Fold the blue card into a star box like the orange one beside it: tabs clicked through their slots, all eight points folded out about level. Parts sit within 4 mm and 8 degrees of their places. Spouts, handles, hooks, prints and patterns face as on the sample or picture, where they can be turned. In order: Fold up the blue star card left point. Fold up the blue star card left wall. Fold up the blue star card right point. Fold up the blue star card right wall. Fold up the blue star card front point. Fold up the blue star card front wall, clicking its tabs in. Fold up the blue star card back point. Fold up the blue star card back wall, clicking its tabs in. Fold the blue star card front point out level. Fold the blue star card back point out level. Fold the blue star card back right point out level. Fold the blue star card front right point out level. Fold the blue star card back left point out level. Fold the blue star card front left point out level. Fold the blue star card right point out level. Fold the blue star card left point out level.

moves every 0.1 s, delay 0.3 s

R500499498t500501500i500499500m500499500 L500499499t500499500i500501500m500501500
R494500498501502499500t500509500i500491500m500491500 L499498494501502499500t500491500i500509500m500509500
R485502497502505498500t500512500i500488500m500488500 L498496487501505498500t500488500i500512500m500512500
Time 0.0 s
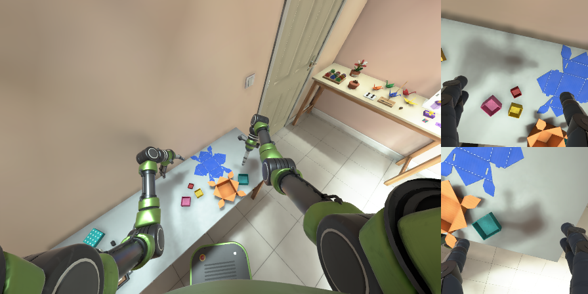C554 R544708392498600504546497589126t500425646i512574647m488574647e553631320 L430707369500600508570495571126t500575645i512426647m488426647e438656267

R472504495504509498500t500511500i500489500m500489500 L497495479502508497500t500489500i500511500m500511500
R461505492505512497500t500510499i500490499m500490499 L496494476502510497500t500489500i500511500m500511500
R454505488506514497500t500511500i500489500m500489500 L495494474502511496500t500489500i500511500m500511500
R451505485505515498500t500511500i500489500m500489500 L495493475501511496500t500489500i500511500m500511500
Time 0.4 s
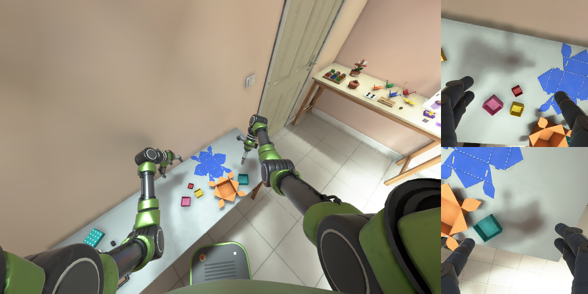C554 R540709391500600506550495586109t500436646i512562647m488562647e551633318 L430706366502600509573493568109t500564646i512438647m488438647e437656265

R450504481505516500500t500512500i500488500m500488500 L495494475501511496500t500489500i500511500m500511500
R451502478504517501500t500511500i500489500m500489500 L496494476501511497500t500489500i500511500m500511500
R452500474503517502500t500511500i500489500m500489500 L496494475501511496500t500489500i500511500m500511500
R452498471501517503500t500504500i500497500m500497500 L496493475501511496500t500497500i500503500m500503500
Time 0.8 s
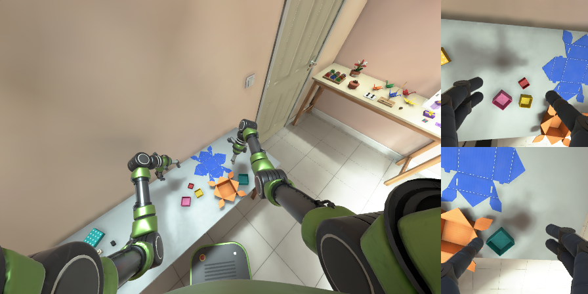C554 R524711388505599512564488576083t500450646i512549647m488549647e545640310 L428704358507599510580488558083t500551646i512450647m488450647e438657260

R452497466500516504500t500515498i500489499m500489499 L495493475501510496500t500486498i500511499m500511499
R453495463499516505500t500503500i500497500m500497500 L495494474501510496500t500497500i500503500m500503500
R454494459498516506500t500514498i500488499m500488499 L496494475501510496500t500485498i500512499m500512499
R455492457497516507500t500496500i500502500m500502500 L495494475500511496500t500503500i500499500m500499500
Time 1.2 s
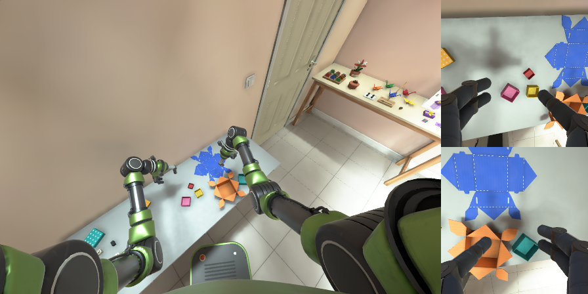C554 R508711379505599513578488562062t500461646i512540647m488540647e541647299 L427702350513599511586483547064t500541646i512460647m488460647e438658256

R456490453496515508500 L495494475500511496500
R458488450494515508500 L495494475500511496500
R460487447493514509500 L495494475500510496500
R462485445491514509500 L496494476500510496500
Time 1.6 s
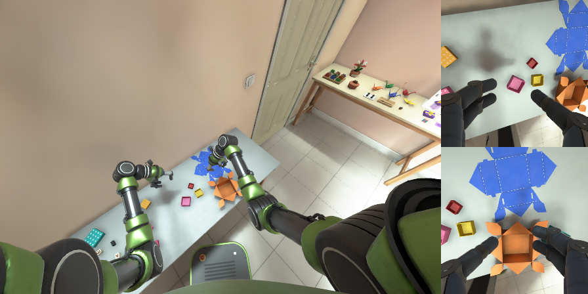C554 R492708365500600510588495546054t500464645i512535646m488535646e540652288 L425701342519598509591479536054t500536645i512465646m488465646e438659253

R466484447491512509500 L497495481500508497500i500499500m500499500
R473485454492510508500 L498496488
R482489468494507506500 L500498495
R491494483
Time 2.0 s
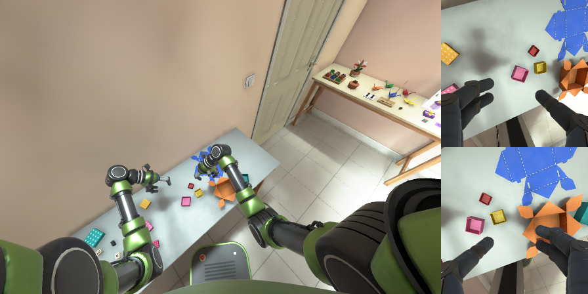C554 R478704347492600501595508531059t500461645i512538646m488538646e541656277 L424699334525597507593474526059t500539645i512463646m488463646e438659252

hold
hold
hold
hold
